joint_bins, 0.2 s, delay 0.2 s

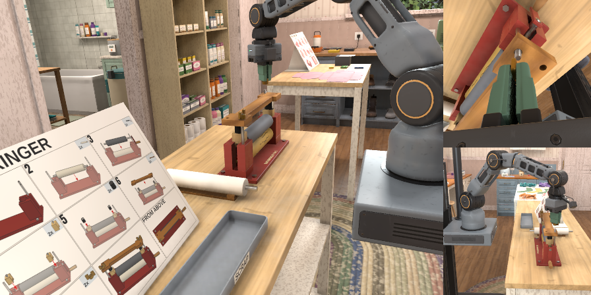R joints 35 35 72 0 73 10, 505 -306 228, 0 1 -100, -70 -71 -1, 4. Torso joints 480. Base. Camera 145 838 420, 40 -85 -34, -91 -40 -6

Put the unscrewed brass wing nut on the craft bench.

117 103 165 128 115 126 1 128 128 128 128
